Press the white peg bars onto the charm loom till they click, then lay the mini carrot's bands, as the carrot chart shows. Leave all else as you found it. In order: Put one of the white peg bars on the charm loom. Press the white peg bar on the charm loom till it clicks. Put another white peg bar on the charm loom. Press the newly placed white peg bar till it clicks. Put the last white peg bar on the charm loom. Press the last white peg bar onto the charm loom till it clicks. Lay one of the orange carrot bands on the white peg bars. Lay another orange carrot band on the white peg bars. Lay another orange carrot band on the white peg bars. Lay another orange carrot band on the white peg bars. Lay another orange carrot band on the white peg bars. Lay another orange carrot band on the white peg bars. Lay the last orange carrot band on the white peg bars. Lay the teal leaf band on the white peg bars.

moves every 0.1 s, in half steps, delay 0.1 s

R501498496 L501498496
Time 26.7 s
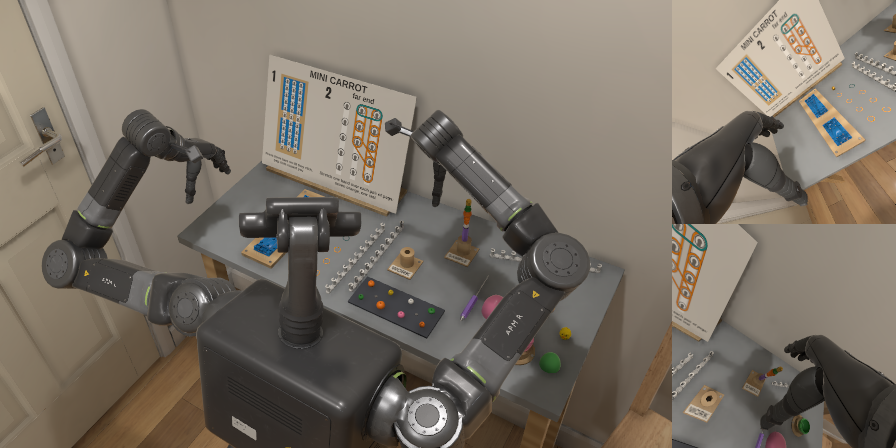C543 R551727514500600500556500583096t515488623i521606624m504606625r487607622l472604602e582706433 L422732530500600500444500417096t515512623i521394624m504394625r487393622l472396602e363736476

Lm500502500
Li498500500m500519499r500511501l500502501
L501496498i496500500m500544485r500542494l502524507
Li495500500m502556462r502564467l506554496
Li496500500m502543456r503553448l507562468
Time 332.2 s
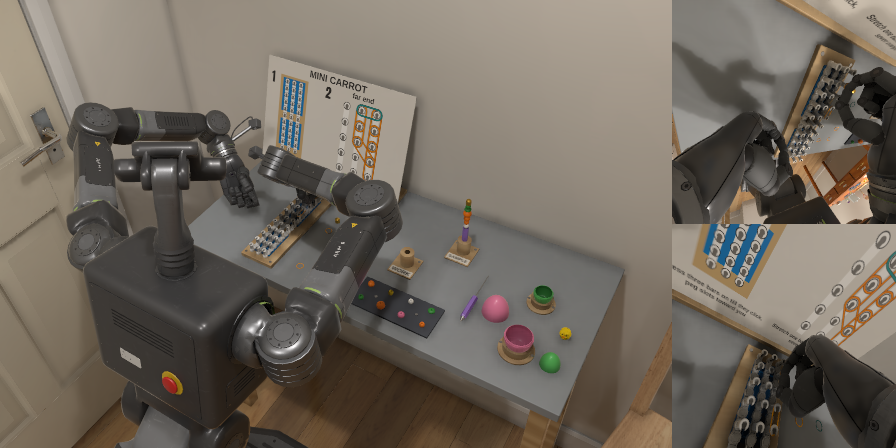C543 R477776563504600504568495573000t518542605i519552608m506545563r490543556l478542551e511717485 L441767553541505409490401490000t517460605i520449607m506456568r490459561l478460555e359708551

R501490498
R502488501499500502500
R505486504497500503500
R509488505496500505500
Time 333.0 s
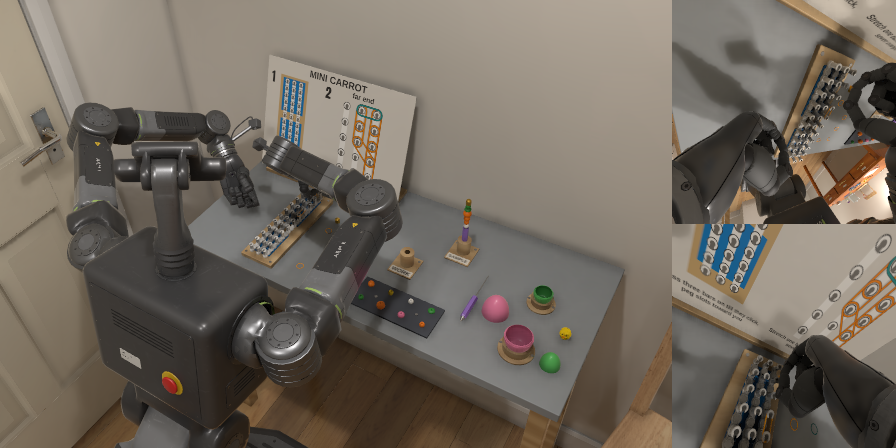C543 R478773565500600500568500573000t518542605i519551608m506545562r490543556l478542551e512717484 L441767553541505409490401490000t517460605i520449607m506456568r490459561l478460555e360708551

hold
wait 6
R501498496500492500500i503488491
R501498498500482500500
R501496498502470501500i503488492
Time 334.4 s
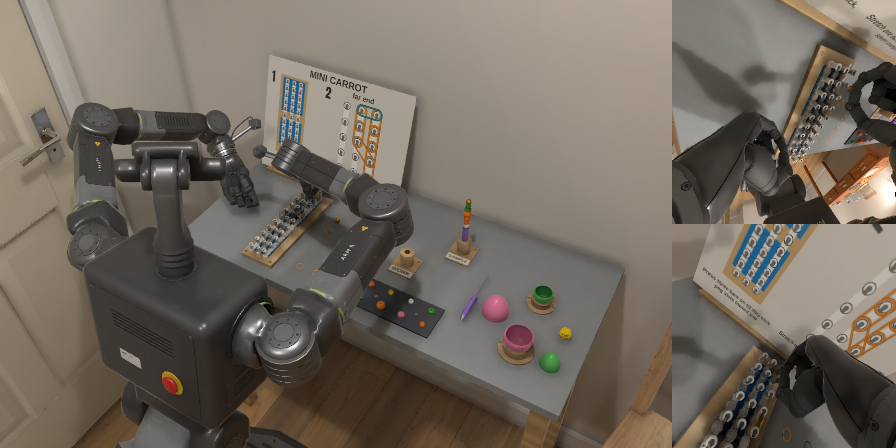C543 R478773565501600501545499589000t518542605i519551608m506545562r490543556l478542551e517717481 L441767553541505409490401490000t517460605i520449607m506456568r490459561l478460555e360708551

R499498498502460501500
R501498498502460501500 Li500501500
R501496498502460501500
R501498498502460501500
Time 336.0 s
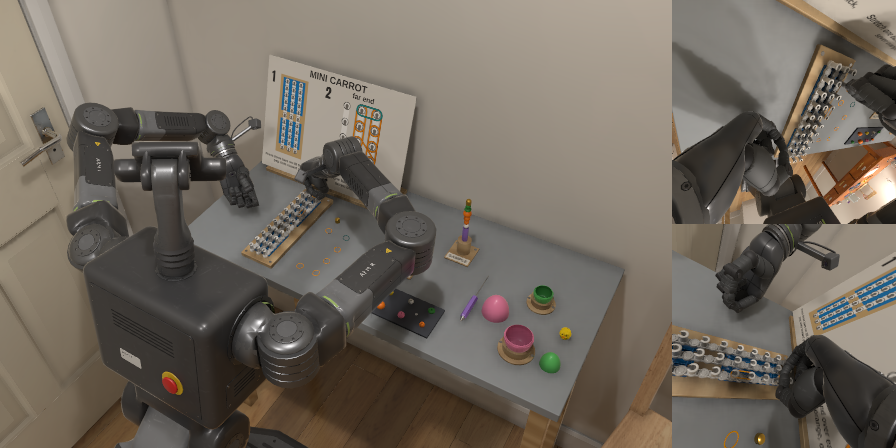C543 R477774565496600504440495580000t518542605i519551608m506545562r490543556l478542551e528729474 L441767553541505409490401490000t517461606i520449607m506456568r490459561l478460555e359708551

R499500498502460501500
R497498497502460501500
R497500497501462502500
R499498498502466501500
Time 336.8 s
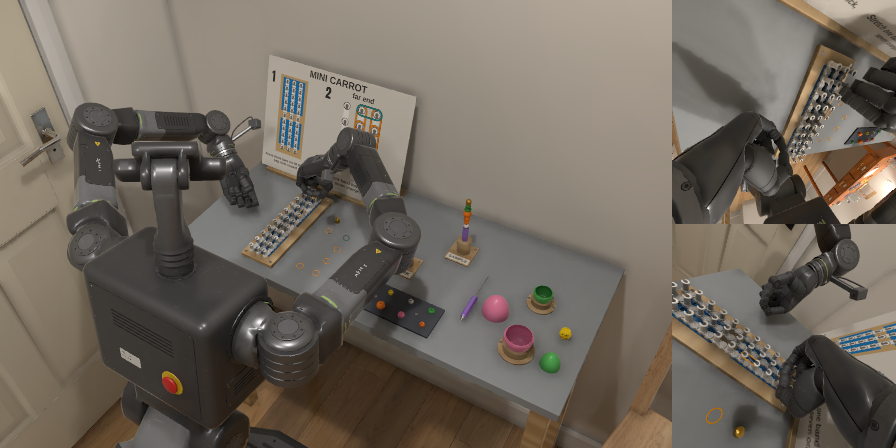C543 R476775565493600503412493547000t518542605i519551608m506545562r490543556l478542551e520734480 L441767553541505409490401490000t517461606i520449607m506456568r490459561l478460555e360708551

hold
hold
R501500496
R502500494
R502500492
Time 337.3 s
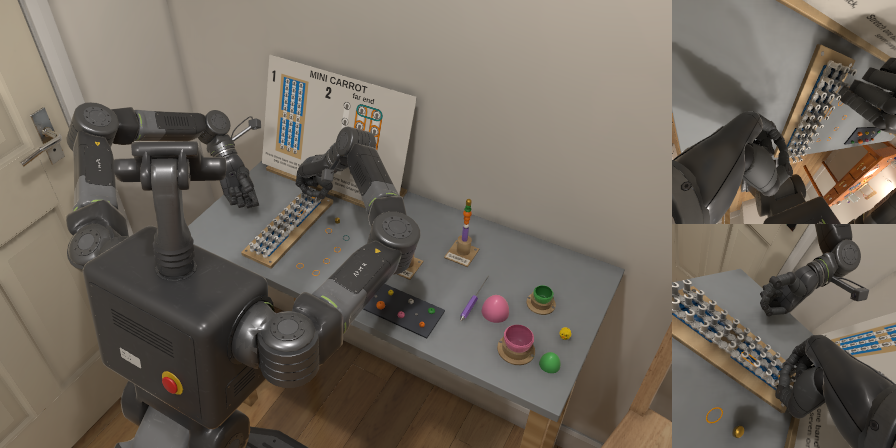C543 R476775565494600503412493547000t518542605i519551608m506545562r490543556l478542551e520734480 L441767553541505409490401490000t517461606i520449607m506456568r490459561l478460555e360708551

hold
R501498496
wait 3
R501500498
hold
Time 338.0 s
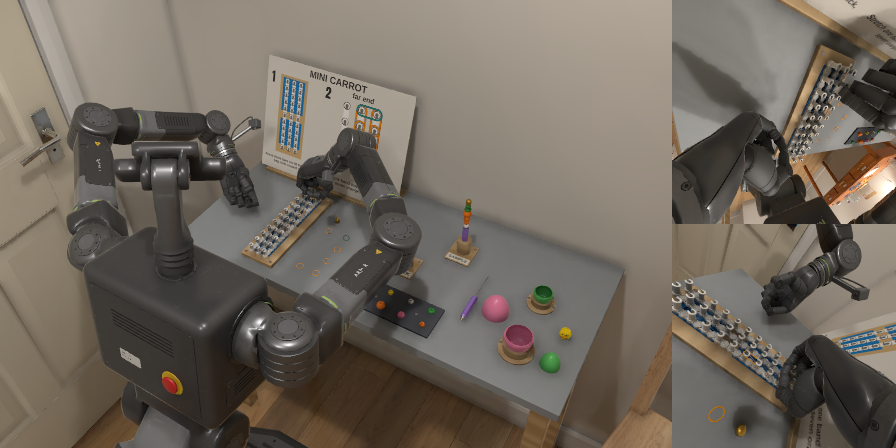C543 R476775564494600503412493547000t518542605i519551608m506545562r490543556l478542551e520734479 L441767553541505409490401490000t517461606i520449607m506456568r490459561l478460555e360708551

R501502498
R501502498
R501504498
hold
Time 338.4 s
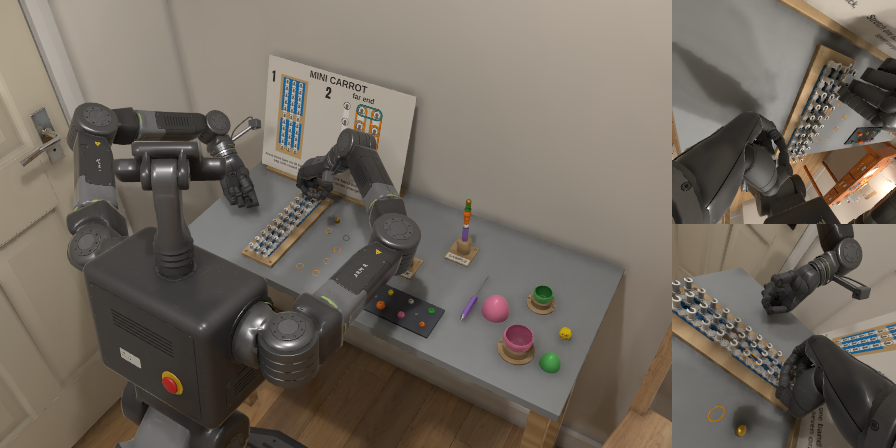C543 R476776565494600503412493547000t518542605i519551608m506545562r490543556l478542551e520735480 L441767553541505409490401490000t517461606i520449607m506456568r490459561l478460555e360708551

R501500496
hold
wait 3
R503500497
R503500497501500502500
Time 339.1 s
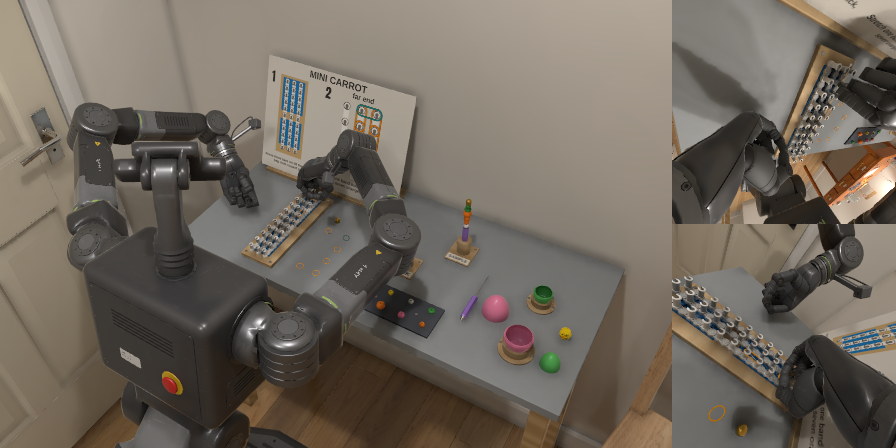C543 R476776565494600503412493547000t518542605i519551608m506545562r490543556l478542551e520735479 L441767553541505409490401490000t517461606i520449607m506456568r490459561l478460555e360708551

R505500497 Li500501499
hold
R503498497
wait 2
R503498497
R505498497
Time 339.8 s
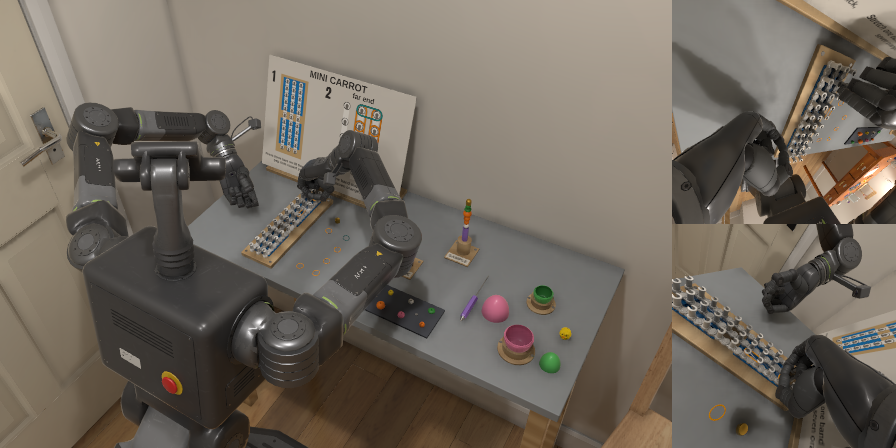C543 R477776564493600504412492547000t518542605i519551608m506545562r490543556l478542551e520736479 L441767553541505409490401490000t517460605i519449607m506456568r490459561l478460555e360708551

R505498495
hold
R504498495
R503498497
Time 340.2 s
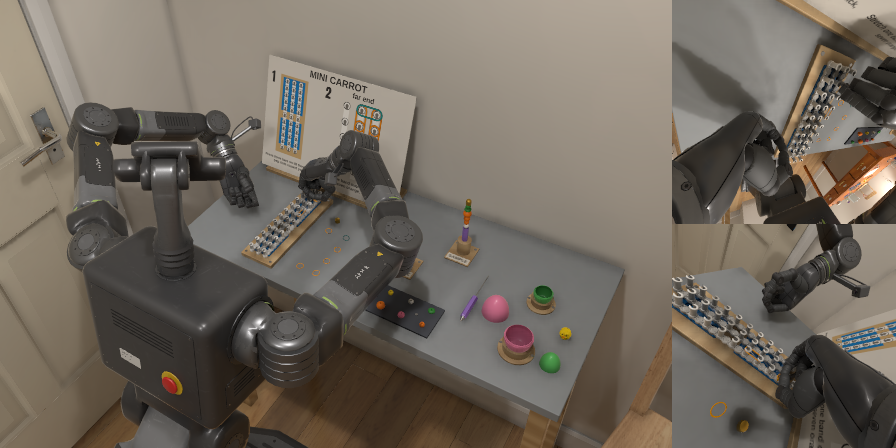C543 R477776564493600504412492547000t518542605i519551608m506545562r490543556l478542551e521736479 L441767553541505409490401490000t517460605i519449607m506456568r490459561l478460555e360708551

hold
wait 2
R503498497
R504498495
R505498495 Li500502499
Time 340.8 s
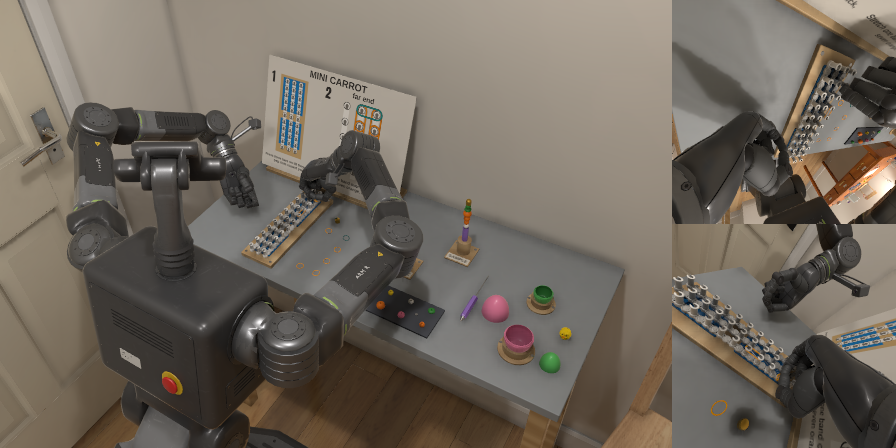C543 R478776564493600504412492547000t518542605i519551608m506545562r490543556l478542551e521736479 L441767553541505409490401490000t517460605i519449607m506456568r490459561l478460555e360708551

R505498495
hold
hold
hold
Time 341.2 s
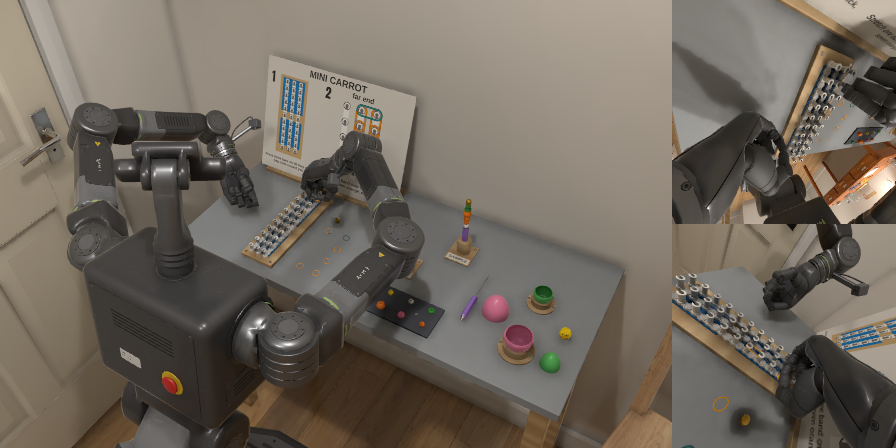C543 R479777564493600504412492547000t518542605i519551608m506545562r490543556l478542551e522736478 L441767553541505409490401490000t517460605i519449607m506456568r490459561l478460555e360708551

hold
hold
hold
R499496496
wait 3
R503496497
R505496495
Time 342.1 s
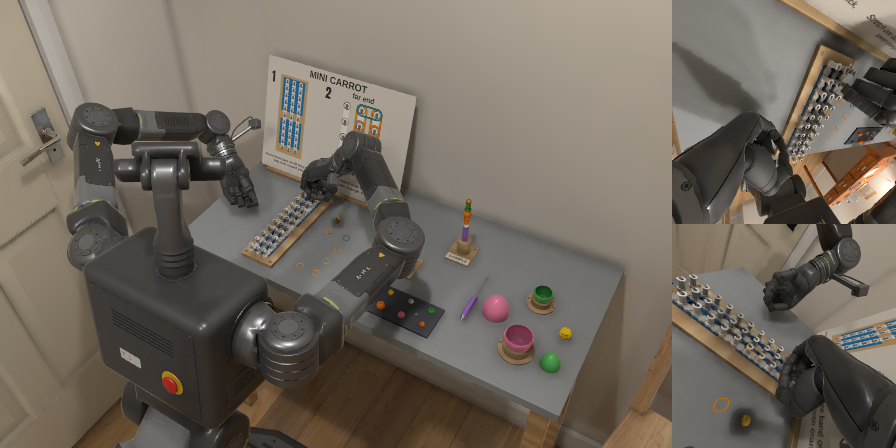C543 R479776564493600504412492547000t518541606i519551608m506545562r490543556l478542551e522736478 L441767553541505409490401490000t517460605i519449607m506456568r490459561l478460555e360708551

R506496493
R506496493
hold
hold
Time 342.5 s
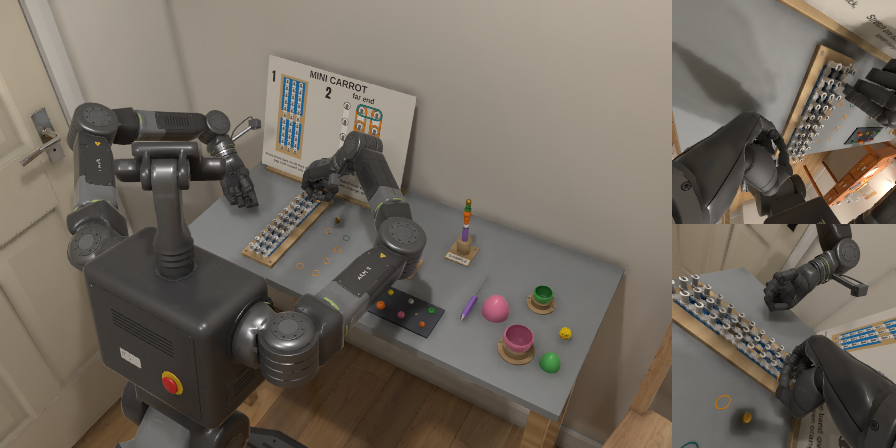C543 R479776563493600504412492547000t518541606i519551608m506545562r490543556l478542551e522736478 L441767553541505409490401490000t517460605i519449607m506456568r490459561l478460555e360708551

R501498496
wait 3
R501496496500510500500
R501494496500518500500e515488490
R501490496499528498500
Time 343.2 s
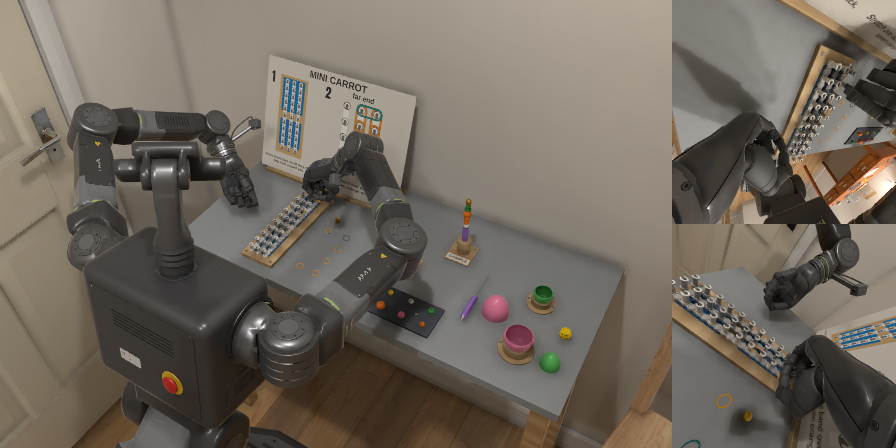C543 R480776563493600504413492548000t518541606i519551608m506545562r490543556l478542551e523736477 L441767553541505409490401490000t517460605i519449607m506456568r490459561l478460555e360708551

R501490498499534498500
R501492498499538498500
R503494497499540498500
R501494496499540498500
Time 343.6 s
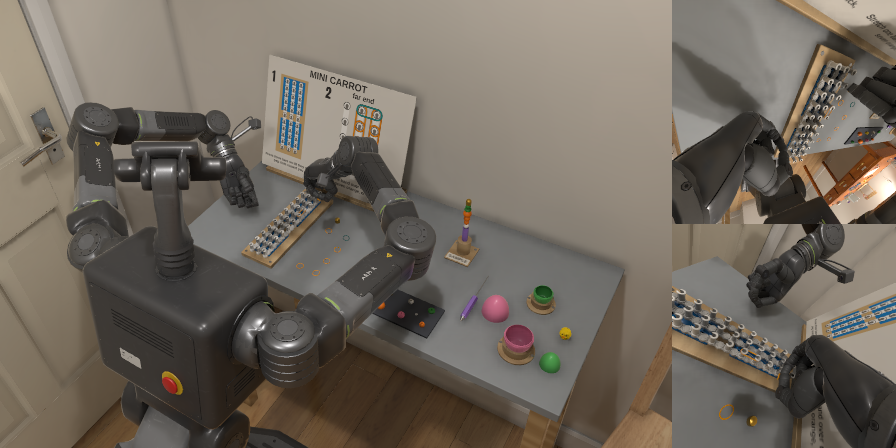C543 R480775563495600504425494566000t518541606i519551608m506545562r490543556l478542551e528732474 L441767553541505409490401490000t517460605i519449607m506456568r490459561l478460555e360708551

R501496496498540499500
R501498496498540499500
R501496496498540499500
R501496496498540499500e502470499
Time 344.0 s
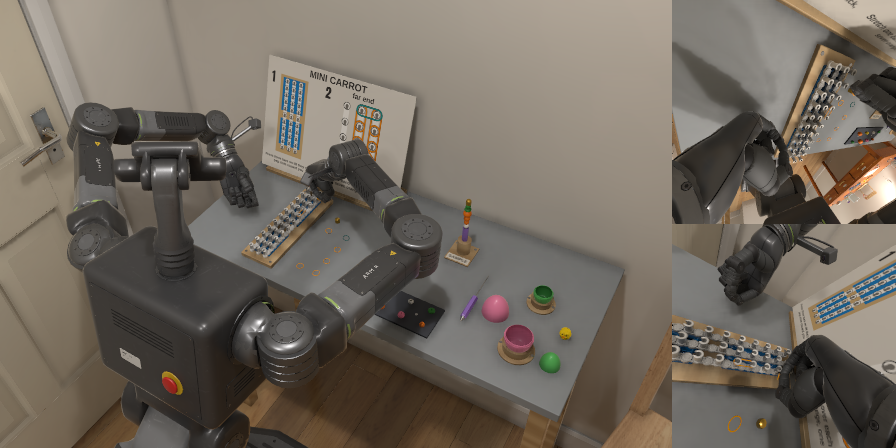C543 R481775563497600503446496584000t518541606i519551608m506545562r490543556l478542551e530728471 L441767553541505409490401490000t517460605i519449607m506456568r490459561l478460555e360708551

R501496496499540502500
R501498496500540500500
R501496498498540499500
R501496498498540499500
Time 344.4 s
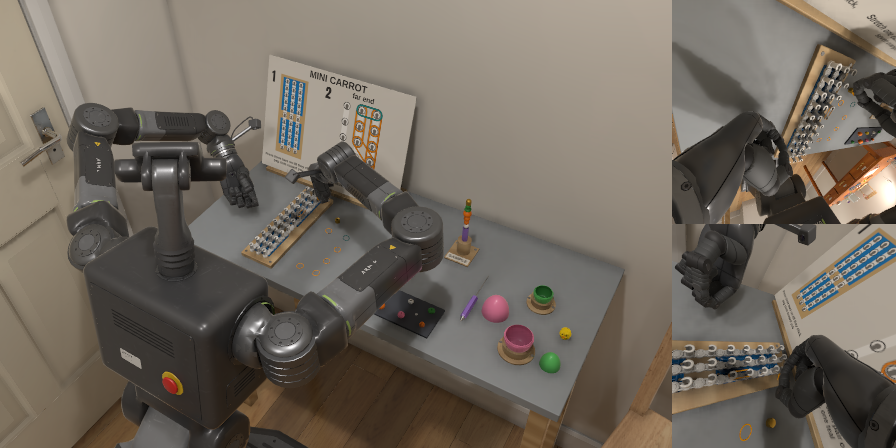C543 R481774562498600503471496596000t518541606i519551608m506545562r490543556l478542551e531723471 L441767553541505409490401490000t517460605i519449607m506456568r490459561l478460555e359708551

R501496498498540499500
R501498496498540499500e484482512
R499498496498540499500
R501496496500540500500
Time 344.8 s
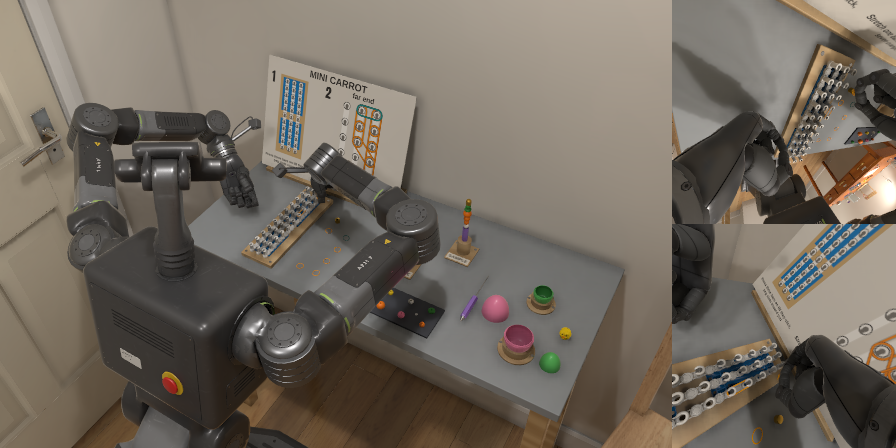C543 R481774562499600502498498600000t518541606i519551608m506545562r490543556l478542551e529719473 L441767553541505409490401490000t517460605i519449607m506456568r490459561l478460555e359708551

R501498496498540499500
R501496496498540499500
R501498496498540499500
R501498496498538499500e474490520
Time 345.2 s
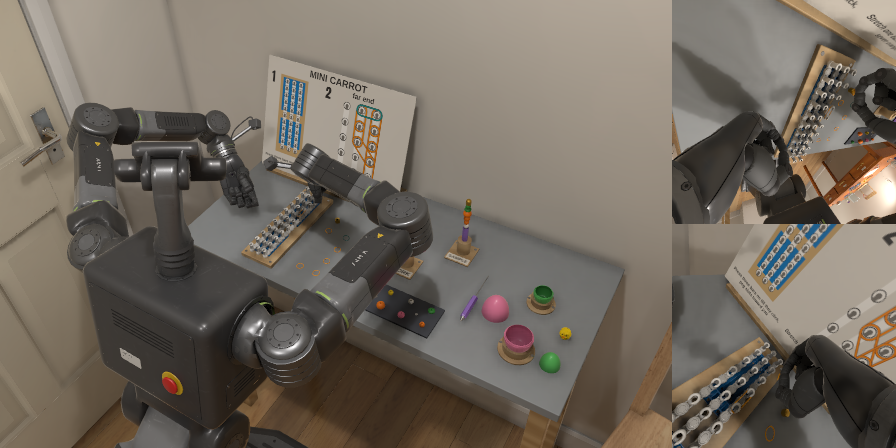C543 R481774562500600501526499597000t518541606i519551608m506545562r490543556l478542551e525717476 L441767553541505409490401490000t517460605i519449607m506456568r490459561l478460555e360708551

R501496498498536499500
R501496498500532500500
R501498496500526500500
hold
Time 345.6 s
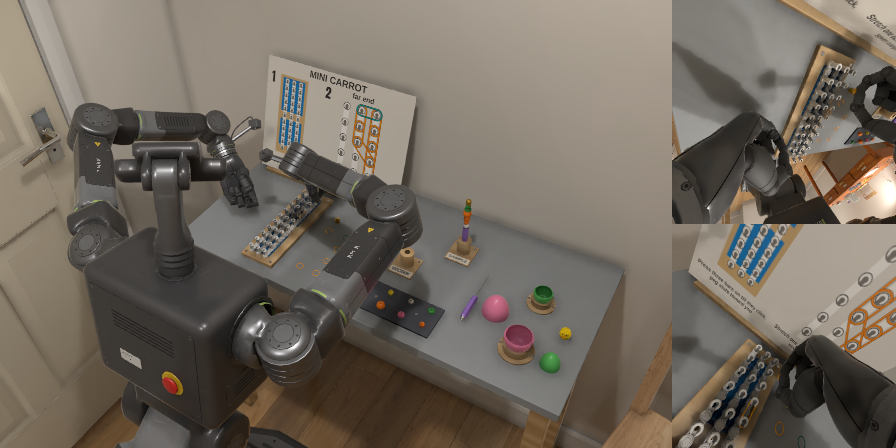C543 R481774562500600500549500587000t518541606i519551608m506545562r490543556l478542551e520716479 L441767553541505409490401490000t517460605i519449607m506456568r490459561l478460555e359708551

hold
hold
R501496498500500500500
hold
hold
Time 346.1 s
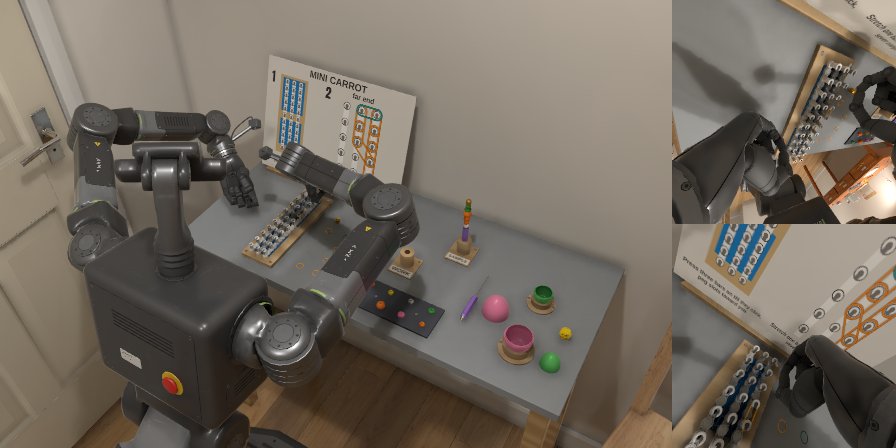C543 R481774562500600500554500584000t518541606i519551608m506545562r490543556l478542551e519716480 L441767553541505409490401490000t517460605i519449607m506456568r490459561l478460555e359708551

R499498498
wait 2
R500498500503496497500
R498496499508490494500
R494496500514482494500
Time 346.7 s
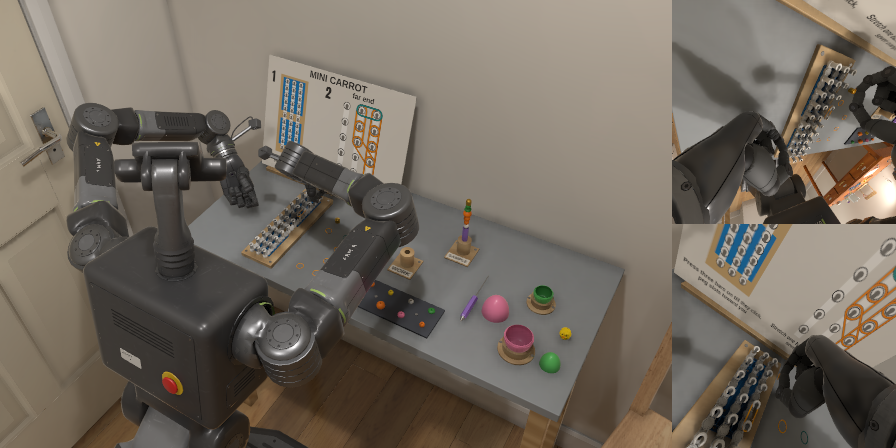C543 R481774562500600500554500584000t518541606i519551608m506545562r490543556l478542551e519716480 L441767553541505409490401490000t517460605i519449607m506456568r490459561l478460555e359708551

R493496502519478493500
R493498504519474491500
R493498504519474491500e516500488
R491500502521474491500
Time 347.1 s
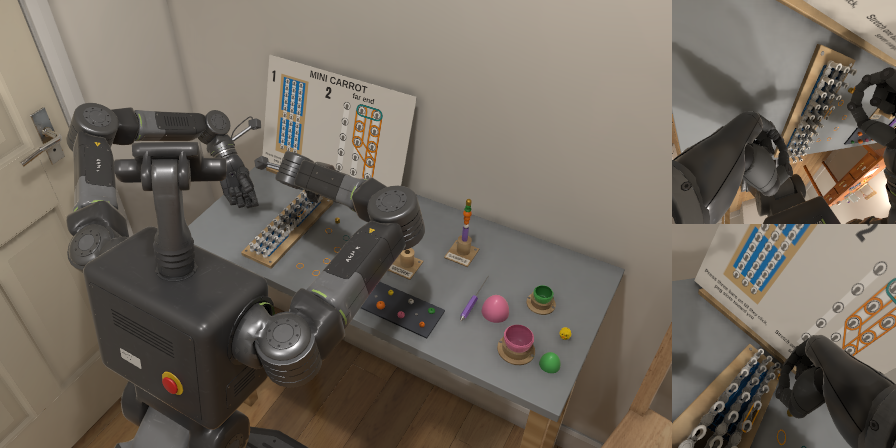C543 R480774564505599512541487590000t518541606i519551608m506545562r490543556l478542551e522716478 L441767553541505409490401490000t517460605i519449607m506456568r490459561l478460555e359708551

R492502500522478494500
R493504496518482495500
R495502496514486495500
R496500499509490498500
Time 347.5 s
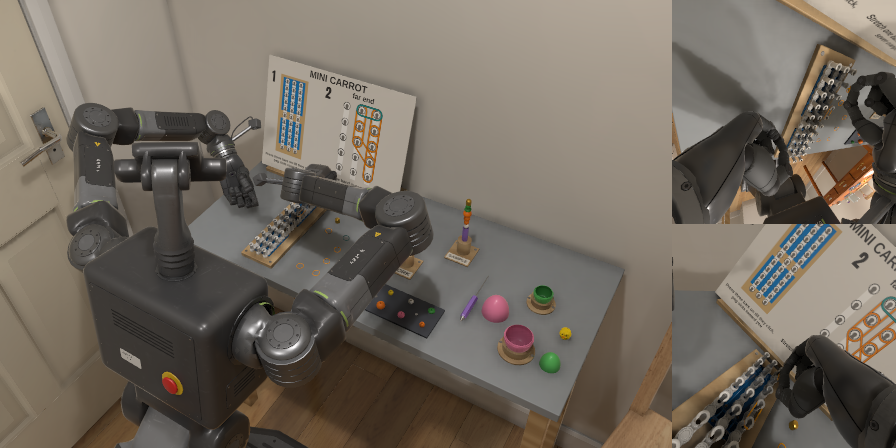C543 R478774565507596526526473593000t518541606i519551608m506545562r490543556l478542551e526717475 L441767553541505409490401490000t517460605i519449607m506456568r490459561l478460555e359708551

hold
hold
Li500501499
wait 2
Lt500499500
hold
R503498497
hold
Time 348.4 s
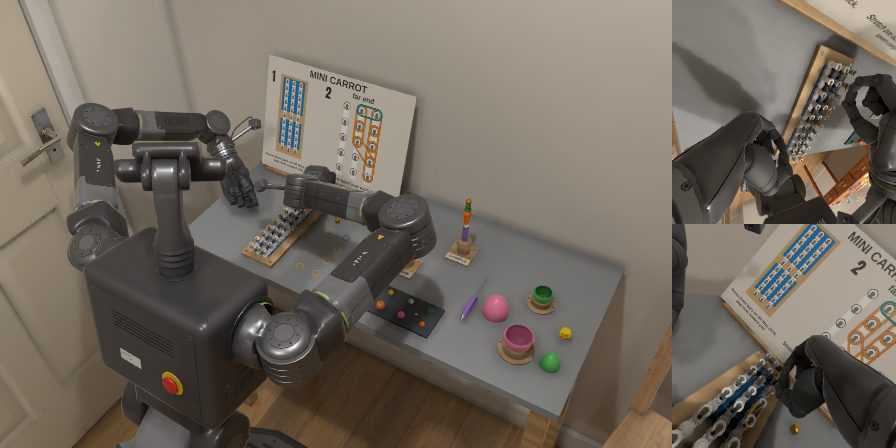C543 R478775565507595530521469593000t518541606i519551608m506545562r490543556l478542551e527718474 L441767553541505409490401490000t517461606i519449607m506456568r490459561l478460555e359708551

hold
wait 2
R501500498 Lt501498499
R501504496
R501504496
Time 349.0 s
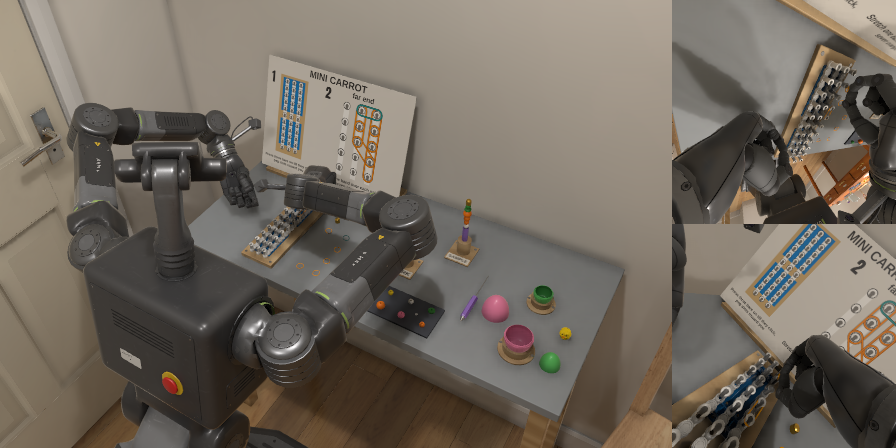C543 R478775565507595530521469593000t518541606i519551608m506545562r490543556l478542551e527719474 L441767553541505409490401490000t517461606i519449607m506456568r490459561l478460555e359708551

R503504497
R502502499 Li500502500
hold
hold
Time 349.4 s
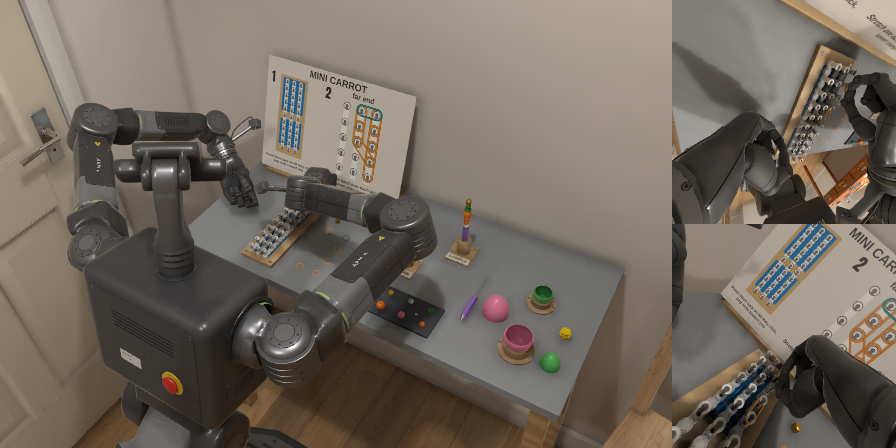C543 R478776565507595530521469593000t518541606i519551608m506545562r490543556l478542551e527719474 L441767553541505409490401490000t518460606i519448607m506456568r490459561l478460555e359708551

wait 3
R501494496
R501488496
R501486496504498499500
R499490498511494499500
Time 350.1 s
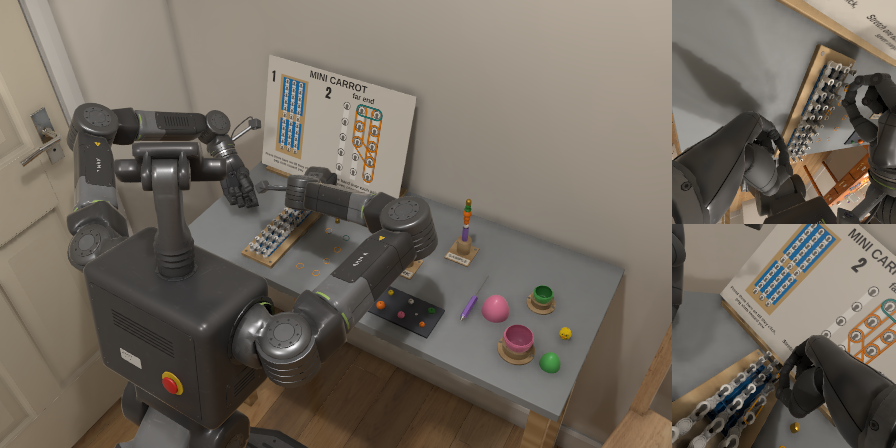C543 R479775565507595530521469593000t518541606i519551608m506545562r490543556l478542551e527719474 L441767553541505409490401490000t518460606i519449608m506456568r490459561l478460555e359708551

R499496498518490497500e513510489
R499498498524486496500
R499498496528484497500
R499498496528484497500
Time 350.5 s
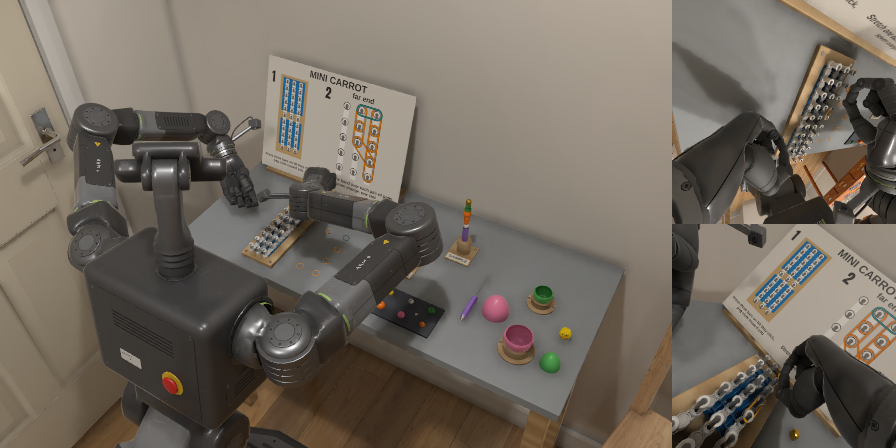C543 R478774565506590542514457589000t518541606i519551608m506545562r490543556l478542551e530721472 L441767553541505409490401490000t518460606i519449608m506456568r490459561l478460555e359708551

R501498496526486497500
R499498498521488498500
hold
hold
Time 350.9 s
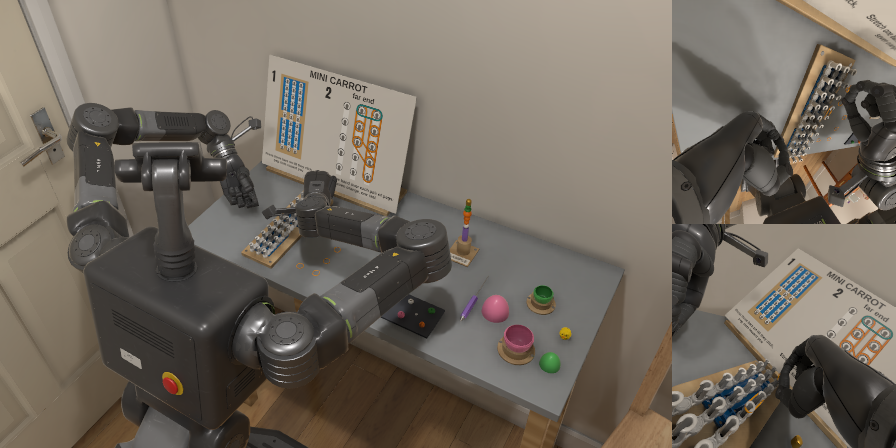C543 R478774565503582557505443582000t518541606i519551608m506545562r490543556l478542551e534728468 L441767553541505409490401490000t518460606i519449608m506456568r490459561l478460555e359708551

hold
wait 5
R503500497
R503502497
R501504496
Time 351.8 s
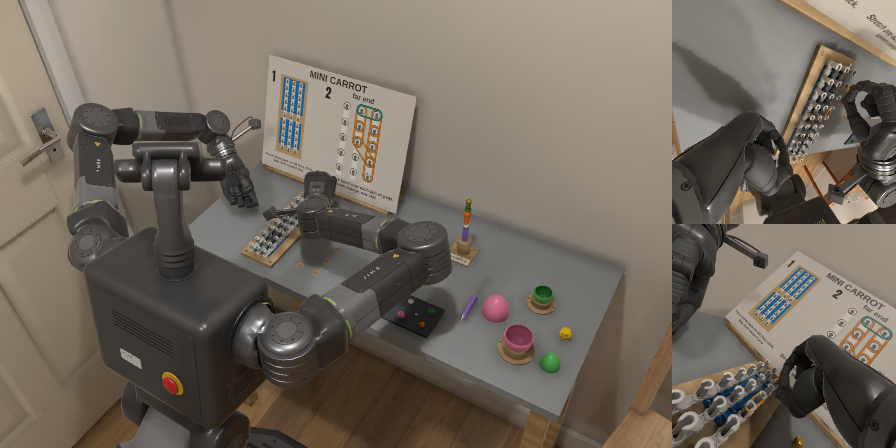C543 R478774565503582557505443582000t518541606i519551608m506545562r490543556l478542551e534729468 L441767553541505409490401490000t518460606i519449608m506456568r490459561l478460555e359708551

R501504498
hold
R501502498
R501502496e498498501
